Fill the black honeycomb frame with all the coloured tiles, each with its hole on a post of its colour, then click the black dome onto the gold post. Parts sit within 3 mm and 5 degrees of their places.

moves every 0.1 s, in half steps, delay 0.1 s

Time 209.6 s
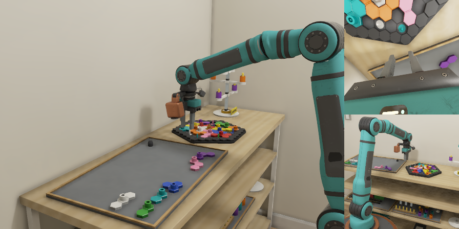C515 R522608597500600500580500440035

R472498377498476501500
R472498377498476501500
R472498377500476500500
R472498377500476500500
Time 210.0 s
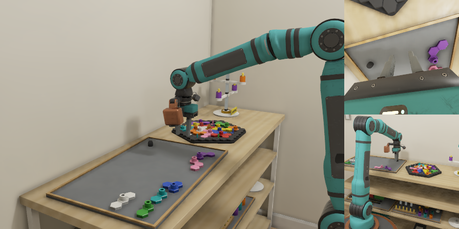C515 R516608574500600500589500454035

R472498377498476501500
R472496377498476501500
R471496378498476501500
R471496378498476501500
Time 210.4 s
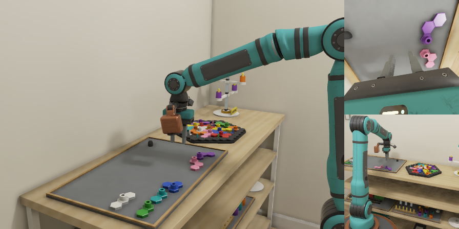C515 R511608550500600500595500468035

R471496378498478501500
R471496378498478501500
R471496378498476501500
R471496378498476501500
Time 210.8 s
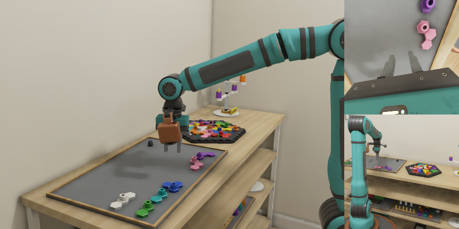C515 R505608527500600500599500483035

R471494378498476501500
R471494378498476501500
R471494378498478501500
R472496377498482501500
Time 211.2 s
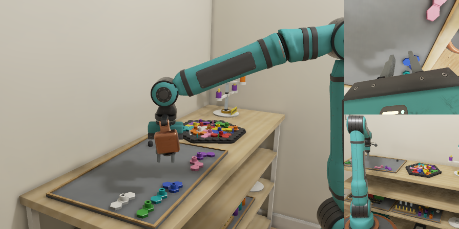C515 R499608504500600500600500499035

R472496377498486501500
R471498378498490501500
R470500380
R470504382
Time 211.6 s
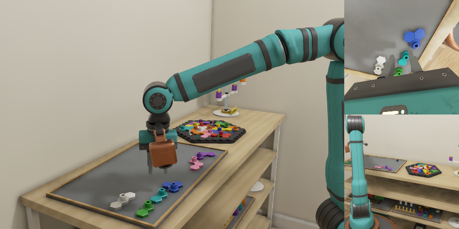C515 R494607480500600500600500509035

R475508397
R483512420
R489510450
R493508475
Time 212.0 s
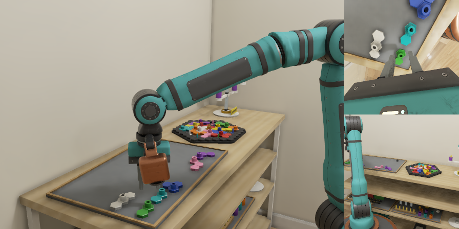C515 R489609461500600500600500510035

R496504491
hold
hold
hold
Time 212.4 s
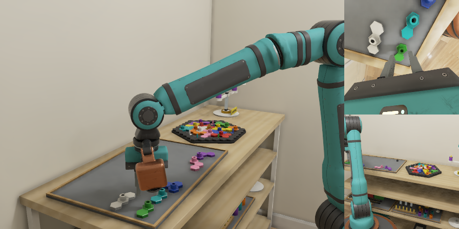C515 R488611457500600500600500510035

hold
hold
hold
R502498504
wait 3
R503508503
R504518505
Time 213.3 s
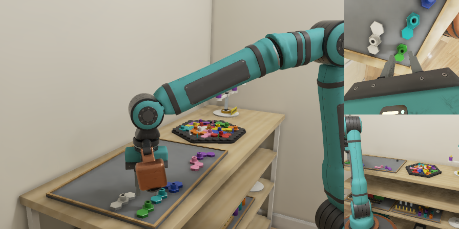C515 R488611457500600500600500510035

R504530505
R504534505
R503532503
R503524503
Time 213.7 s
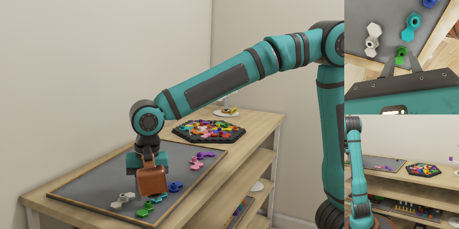C515 R488616458500600500600500510035

R503514501
R501508502
hold
hold
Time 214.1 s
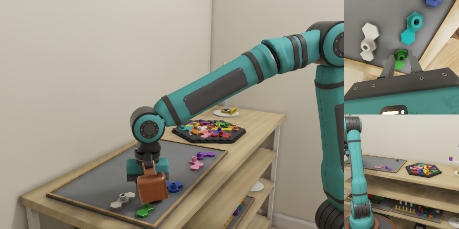C515 R488620458500600500600500510035

R503496501500500500465
hold
hold
R503498501
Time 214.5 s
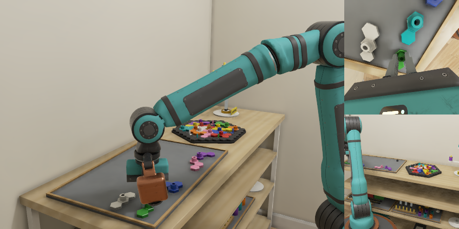C515 R488620458500600500600500510018

hold
R503490501
R503482501
R501464502
R501452502
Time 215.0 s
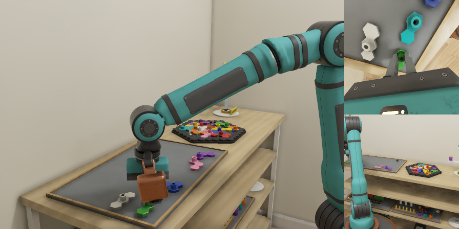C515 R488618458500600500600500510018

R501446502
R503452501
R503468501
hold
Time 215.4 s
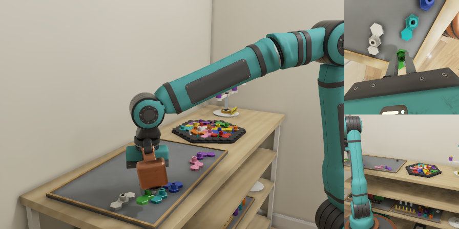C515 R488610458500600500600500510018

hold
hold
R509490516
R518482536
R533478566500502500500
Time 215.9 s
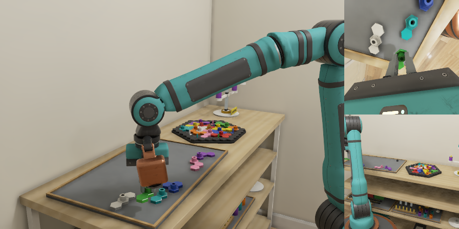C515 R489609459500600500600500510018

R544480592500504500500
R552482608500510500500
R554486614502516499500
R555490616502524499500
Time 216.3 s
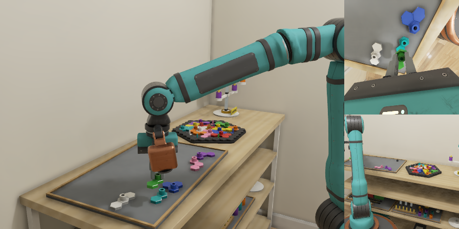C515 R496605474500600499600500507018

R555492616502530499500
R556492618502534499500
R554492618503534501500
R554496618502534499500
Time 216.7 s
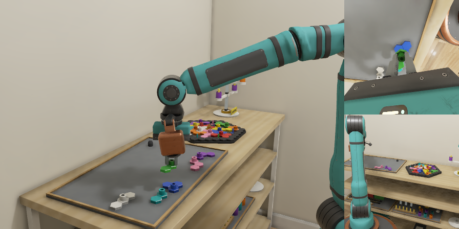C515 R506604496500600499599500489018

R555496616502534499500
R555496616502536499500
R555496616503536501500
R555496616503534501500
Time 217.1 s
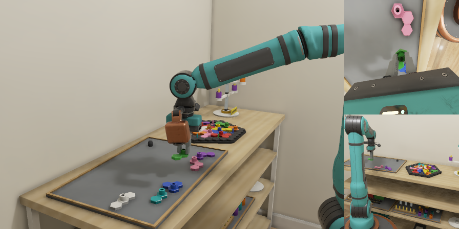C515 R516603518500600499594500467018

R556498618502534499500
R556498618502534499500
R553498617502536499500
R555498616502536499500
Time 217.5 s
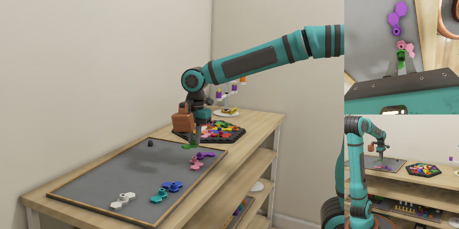C515 R527603540500600499584500447018

R555498616502536499500
R556500618502534499500
R553500617502534499500
R553500617502532499500
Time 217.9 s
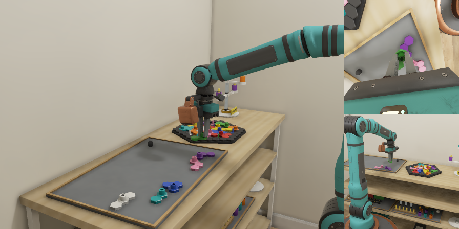C515 R537603562500600499570500429018

R555502616502530499500
R556504618502524499500
R555506616502518499500
R552510615502510499500
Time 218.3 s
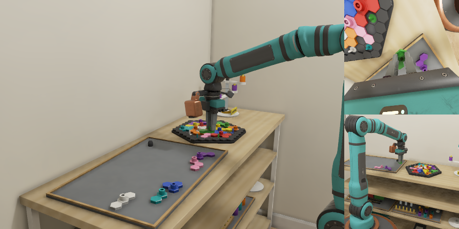C515 R547604584500600499555499416018

R549512607
R540516587
R530518563
R518514536
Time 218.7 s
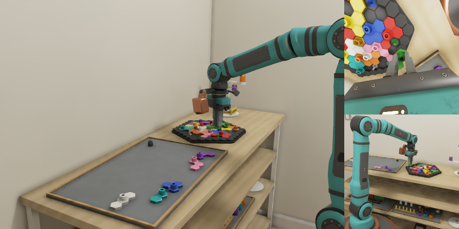C515 R556607604500600499551499414018

R507510517
hold
R502500499
hold
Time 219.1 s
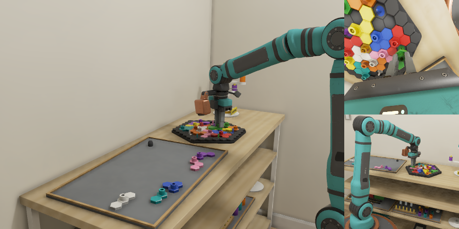C515 R559609609500600500551500414018

R502496499
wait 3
R500498496
hold
hold
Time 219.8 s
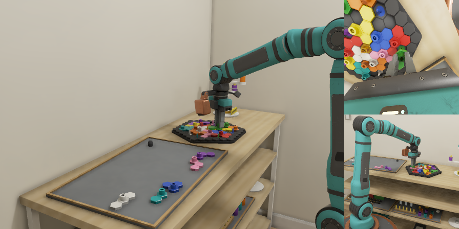C515 R559609609500600500551500414018

hold
R501508497500502500500
R501518497500504500500
R501528497
R501530497
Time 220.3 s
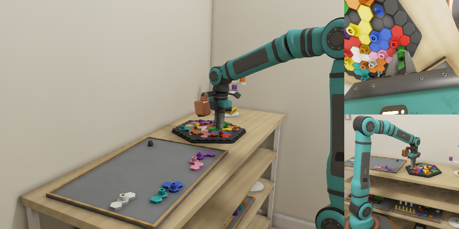C515 R558611609500600500550500413018

R501530497
R501528497
R502522499
R502516499
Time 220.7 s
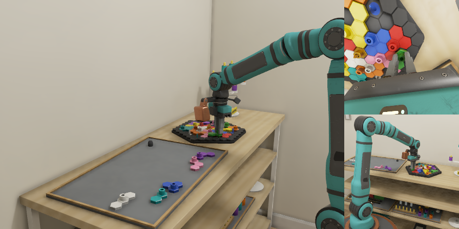C515 R558617609500600500550500413018

R501510497
R501506497
R501502497
hold
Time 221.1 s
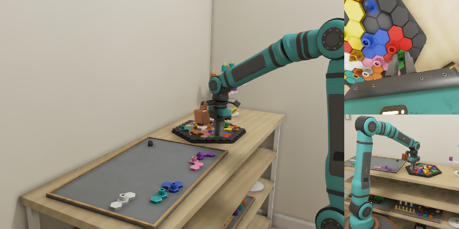C515 R558620609500600500550500413018

hold
R502500499500500500510
R502500499500500500508
hold
hold
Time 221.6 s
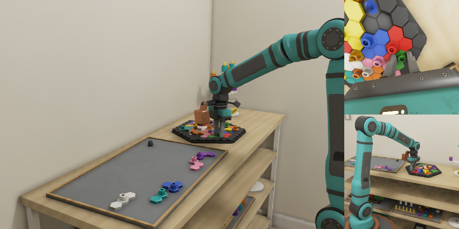C515 R558621609500600500550500413027

R501488497
R501470497
R499456492
R495450483
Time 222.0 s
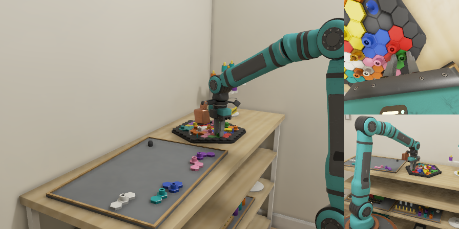C515 R558619609500600500550500413026

R485454461500500500510
R470458432500502500500
R459468406501504502500
R453478392501508502500
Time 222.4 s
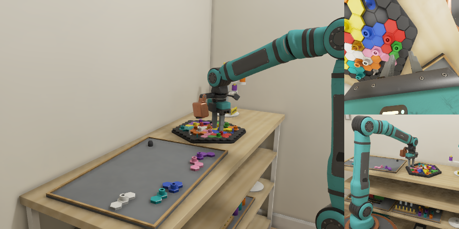C515 R555610602500600500549500413036

R451488388500510500500
R450496386500514500500
R450498386500516500500
R450500386498518501500
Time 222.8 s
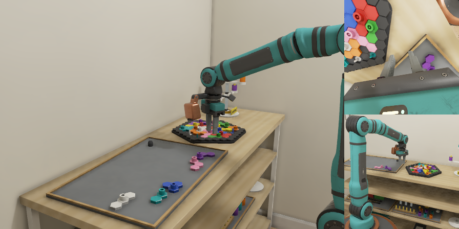C515 R546608582500600501543500410036

R450500386498518501500
R450500386499518503500
R450500384499518503500
R450500384498518501500
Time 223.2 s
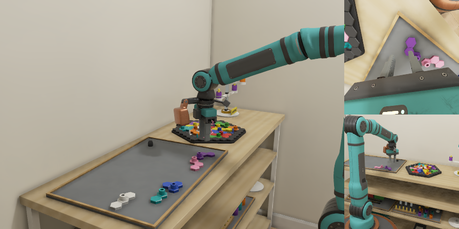C515 R536608561500600501533501405036

R450500386498518501500
R450500386498518501500
R450498386498518501500
R449496387498518501500
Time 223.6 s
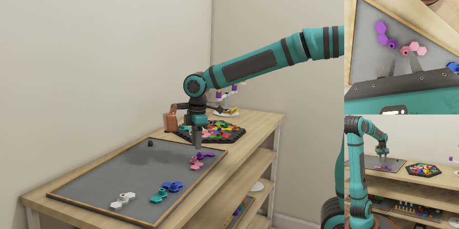C515 R527608539500600501521501402036

R449496387499518503500
R450496386499518503500
R450496386498518501500
R449496387498516501500
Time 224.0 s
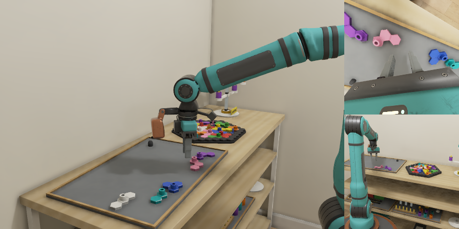C515 R517608518500600501509501400036

R449496387498514501500
R450498386500512500500
R449500389500508500500
R450504391498504501500
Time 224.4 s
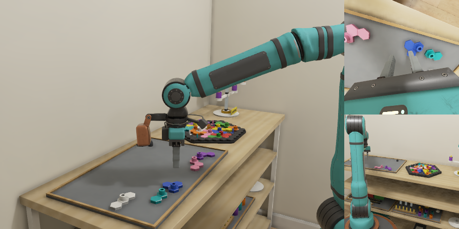C515 R507607496500600501500501400036

R457510405
R469514428
R481514456
R490510478
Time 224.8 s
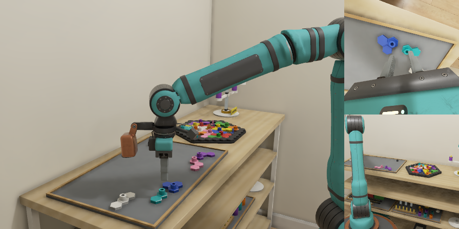C515 R499609478500600501498501400036

hold
R499502498
hold
R503498501
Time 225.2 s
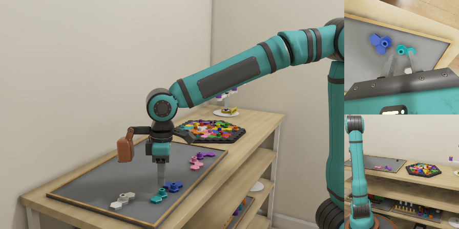C515 R497611475500600500498500400036

hold
hold
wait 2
R502498504
hold
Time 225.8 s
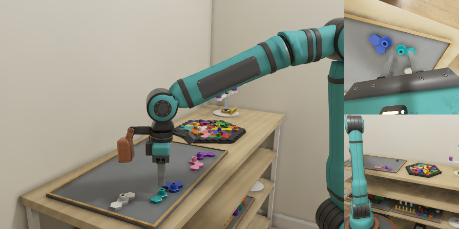C515 R497611475500600500498500400036

hold
hold
R503508501
R503520501
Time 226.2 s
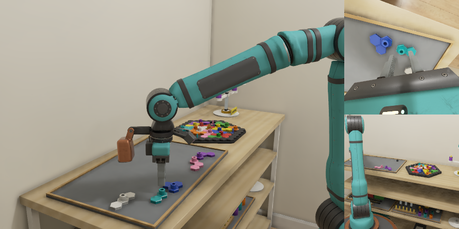C515 R497611476500600500498500400036

R503532501
R503534501
R503530501
R503524501
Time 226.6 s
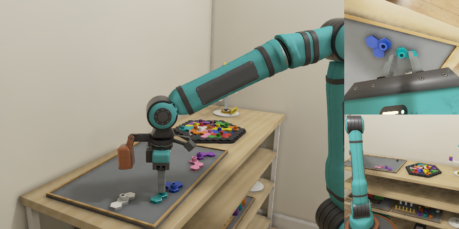C515 R498617476500600500498500400036

R500516500
R501508502
R503502501
hold
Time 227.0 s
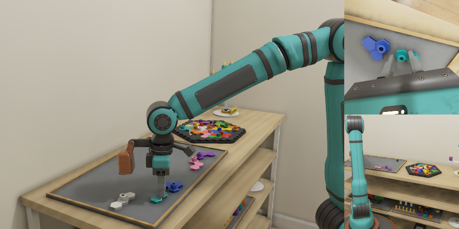C515 R497620476500600500498500400036

R502498499500500500464
hold
hold
hold
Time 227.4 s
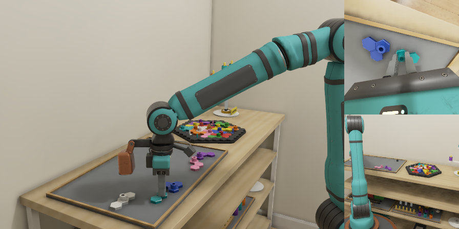C515 R498620476500600500498500400018

hold
R503490501
R503482501
R503464501
R501452502
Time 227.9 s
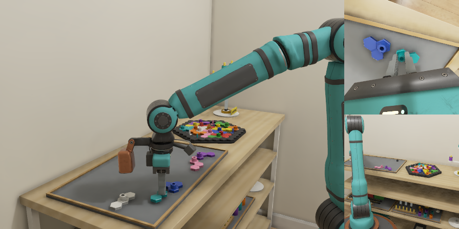C515 R498619476500600500498500400018

R501446502
R503452501
R502468499
hold
